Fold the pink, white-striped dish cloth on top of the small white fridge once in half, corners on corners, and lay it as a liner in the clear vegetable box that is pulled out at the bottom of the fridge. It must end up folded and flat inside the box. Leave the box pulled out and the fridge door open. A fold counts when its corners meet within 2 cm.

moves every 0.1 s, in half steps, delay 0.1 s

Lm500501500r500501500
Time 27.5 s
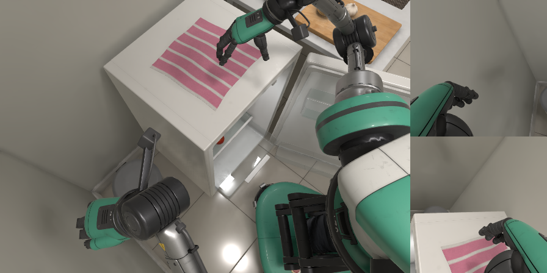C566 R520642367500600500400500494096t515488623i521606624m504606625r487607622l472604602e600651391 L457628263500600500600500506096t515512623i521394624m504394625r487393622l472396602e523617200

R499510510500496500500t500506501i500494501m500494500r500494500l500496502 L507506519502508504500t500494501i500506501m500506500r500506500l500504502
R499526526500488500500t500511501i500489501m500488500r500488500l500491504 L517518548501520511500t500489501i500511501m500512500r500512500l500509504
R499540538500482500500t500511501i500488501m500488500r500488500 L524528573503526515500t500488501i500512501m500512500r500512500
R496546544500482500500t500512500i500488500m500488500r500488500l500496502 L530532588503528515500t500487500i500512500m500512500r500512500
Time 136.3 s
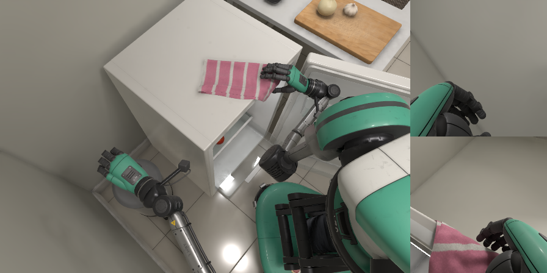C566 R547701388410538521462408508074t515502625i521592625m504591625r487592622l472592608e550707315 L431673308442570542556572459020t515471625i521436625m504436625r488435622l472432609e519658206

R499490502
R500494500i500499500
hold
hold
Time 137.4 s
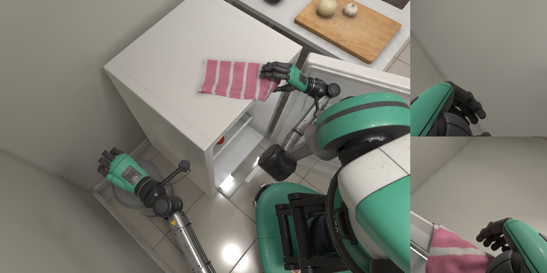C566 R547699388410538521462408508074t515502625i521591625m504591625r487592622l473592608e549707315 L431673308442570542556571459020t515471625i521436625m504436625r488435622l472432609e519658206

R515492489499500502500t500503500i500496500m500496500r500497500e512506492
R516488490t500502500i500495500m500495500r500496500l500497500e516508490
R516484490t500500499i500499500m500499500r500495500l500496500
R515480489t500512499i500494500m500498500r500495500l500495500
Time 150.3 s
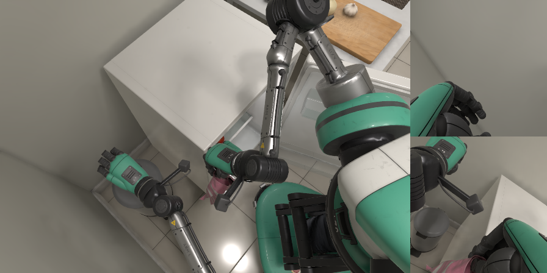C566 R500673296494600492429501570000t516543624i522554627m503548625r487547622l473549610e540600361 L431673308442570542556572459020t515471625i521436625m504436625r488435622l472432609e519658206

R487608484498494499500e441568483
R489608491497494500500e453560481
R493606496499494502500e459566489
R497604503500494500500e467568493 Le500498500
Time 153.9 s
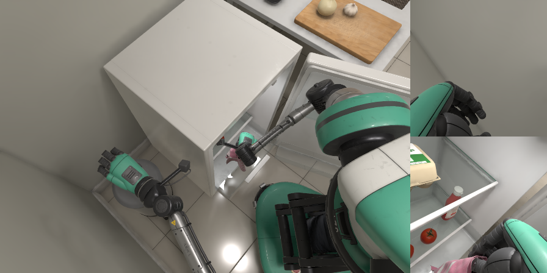C566 R523769354482598503539504592000t517544624i522555627m503547625r487547622l473549610e592697369 L431674308442570542557571459020t515471625i521436625m504436625r488435622l472432609e519658206

R502498501500500500500
hold
hold
R500500500
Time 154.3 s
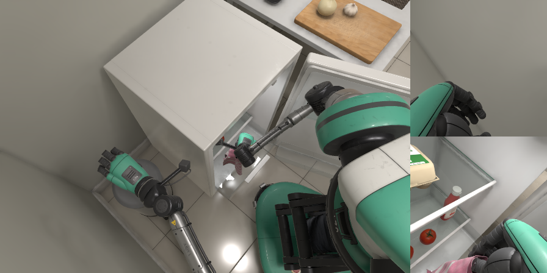C566 R523769354482598504541504591000t517544624i522555627m503547625r487547622l473549610e591698368 L431673308442570542556572459020t515471625i521436625m504436625r488435622l472432609e519657206

hold
hold
hold
hold
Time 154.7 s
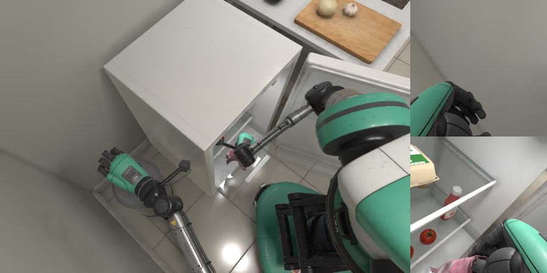C566 R523769354482598504541504591000t517544624i522555627m503547625r487547622l473549610e591698368 L431673308442570542556572459020t515471625i521436625m504436625r488435622l472432609e519658206

hold
hold
hold
hold
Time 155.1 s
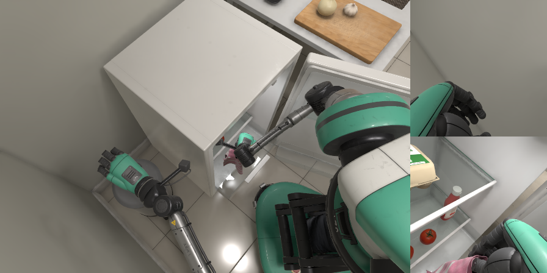C566 R523769354482598504541504591000t517544624i522555627m503547625r487547622l473549610e591698368 L431673308442570542556572459020t515471625i521436625m504436625r488435622l472432609e519658206

hold
hold
hold
hold
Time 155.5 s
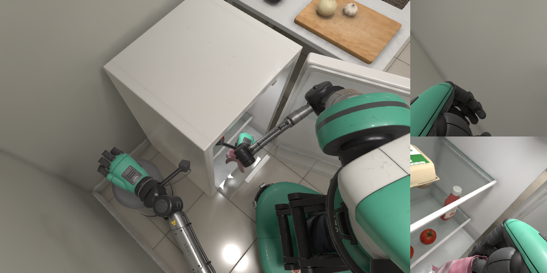C566 R523769354482598504541504591000t517544624i522555627m503547625r487547622l473549610e591698368 L431673308442570542556572459020t515471625i521436625m504436625r488435622l472432609e519658206

hold
hold
hold
hold
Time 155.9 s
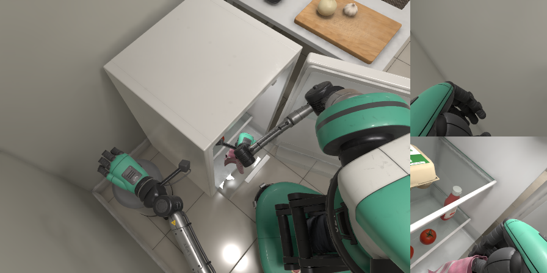C566 R523769354482598504541504591000t517544624i522555627m503547625r487547622l473549610e591698368 L431673308442570542556572459020t515471625i521436625m504436625r488435622l472432609e519658206

hold
hold
hold
hold
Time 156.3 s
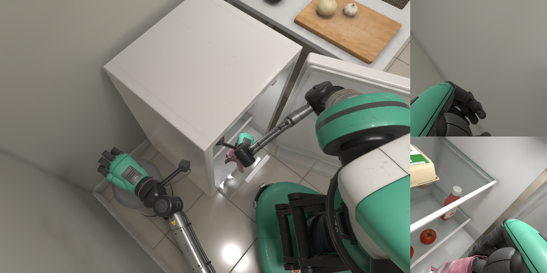C566 R523769354482598504541504591000t517544624i522555627m503547625r487547622l473549610e591698368 L431673308442570542556572459020t515471625i521436625m504436625r488435622l472432609e519658206

hold
hold
hold
hold
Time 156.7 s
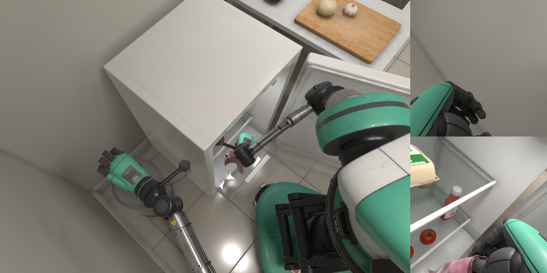C566 R523769354482598504541504591000t517544624i522555627m503547625r487547622l473549610e591698368 L431673308442570542556572459020t515471625i521436625m504436625r488435622l472432609e519658206

hold
hold
hold
hold
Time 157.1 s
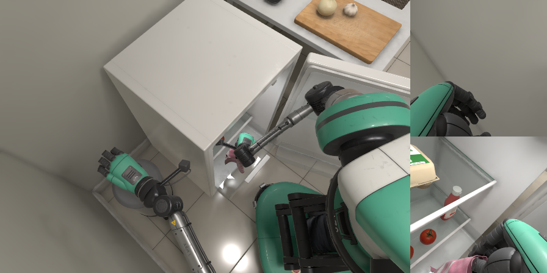C566 R523769354482598504541504591000t517544624i522555627m503547625r487547622l473549610e591698368 L431673308442570542556572459020t515471625i521436625m504436625r488435622l472432609e519658206

hold
hold
hold
R490500499497508500500e487504497
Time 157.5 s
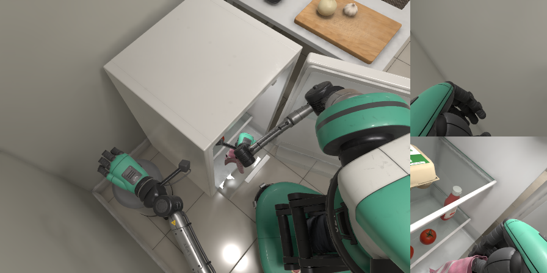C566 R523769354482598504541504591000t517544624i522555627m503547625r487547622l473549610e591698368 L431673308442570542556572459020t515471625i521436625m504436625r488435622l472432609e519658206

R480500499497514500500
R477502499497516500500
R480502499497516500500
R487500500497510500500
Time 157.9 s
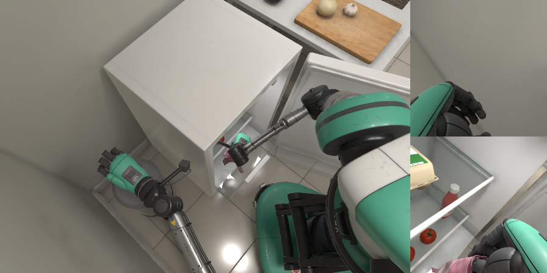C566 R519769354482598504549506587000t517544624i522555627m503547625r487547622l473549610e588700366 L431674308442570542556571459020t515471625i521436625m504436625r488435622l472432609e519658206

hold
hold
hold
hold
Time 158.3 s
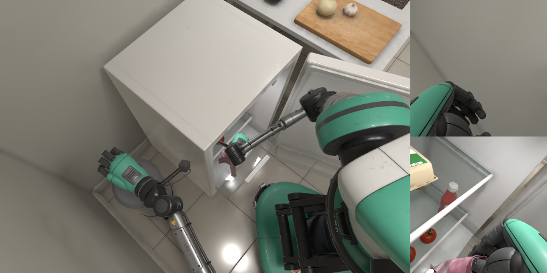C566 R518769354483598503552506585000t517545624i522555627m503547625r487547622l473549610e587701365 L431673308442570542556572459020t515471625i521436625m504436625r488435622l472432609e519658206

R503504500e507510492 L500506500e502518501
R503516500e514532478 L499520502501500498500e502552504
R503532500501500498500e520554467 L499538502e499580504
R501544498e521566463 L497548500e497596503
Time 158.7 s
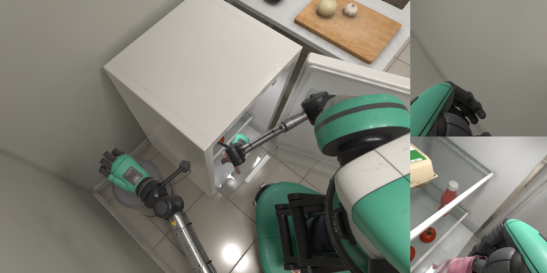C566 R518772354483598503552506585000t517545624i522555627m503547625r487547622l473549610e588704363 L431677308443570542557571459020t515471625i521436625m504436625r488435622l472432609e519662207

R501554498e519570459 L496556499e499604504
R500554500500500500500e518568460 L498554499500498500500e499600507
R501546498e515562468 L500546500e496586505
R501538498e511556475 L502538501500500500500e492578503
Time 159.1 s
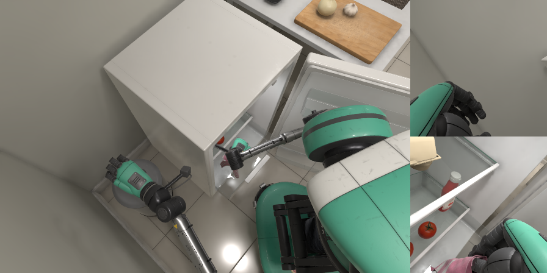C566 R519784354484599503552506585000t517545624i522555627m503547625r487547622l473549610e593718354 L430689308443571542558571459020t515471625i521436625m504436625r488435622l472432609e519684208

R500538500e511556475 L502538501e492578503
R500542500e509558471 L502542501e493580505
R498540499e508558470 L500540500e492578506
R498538499e509556468 L500536500e493578508
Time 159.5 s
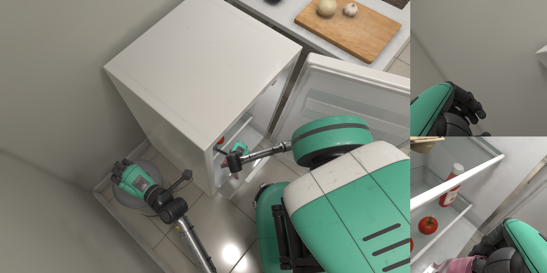C566 R519793354484599503552505585000t517545624i522555627m503547625r487547622l473549610e595731348 L430699308443571542558570459020t515471625i521436625m504436625r488435622l472432609e517701209

R498536499e509556465 L500532500e494578510
R498536499e510556458 L502532501502500501500e494580513
R497534500e509558450 L503530500e494580516
R496524499500500503500e509556447 L503518500500500503500e492576519
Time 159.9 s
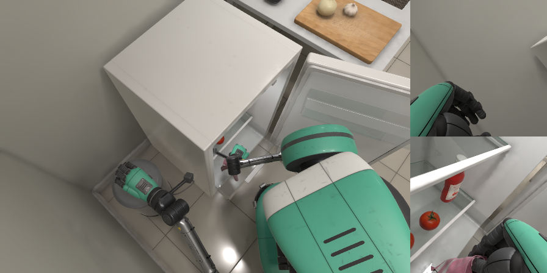C566 R519802354484599503552505585000t517545624i522555627m503547625r487547622l473549610e597743340 L430707308443571542558571459020t515471625i521436625m504436625r488435622l472432609e516718211

R496508499e506540444 L503500500e497552521
R497498500e504518456 L503492500500500503500e504522517
hold
hold
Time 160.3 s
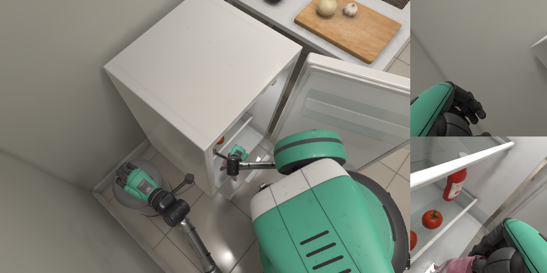C566 R518803354483598503552506585000t517545624i522555627m503547625r487547622l473549610e598752330 L431707308442570542556572459020t515471625i521436625m504436625r488435622l472432609e515730215

R500504500
hold
L500500500
hold
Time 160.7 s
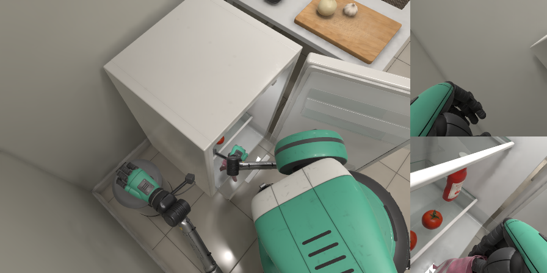C566 R518803354483598503552506585000t517545624i522555627m503547625r487547622l473549610e598752329 L431707308442570542556572459020t515471625i521436625m504436625r488435622l472432609e515730215

hold
L500502500
hold
hold
